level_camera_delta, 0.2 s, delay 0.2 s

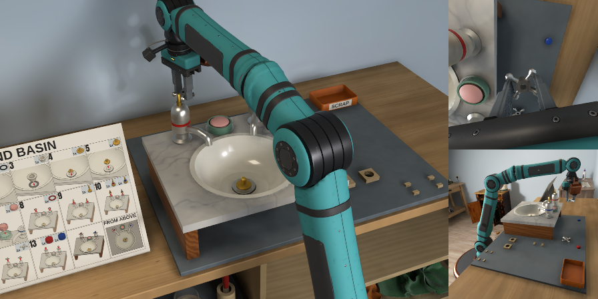R -131 727 1290, 1 100 0, -65 0 76, 34. Camera 924, -2 58 81, 100 3 0

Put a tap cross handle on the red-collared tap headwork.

R499411441499467500497
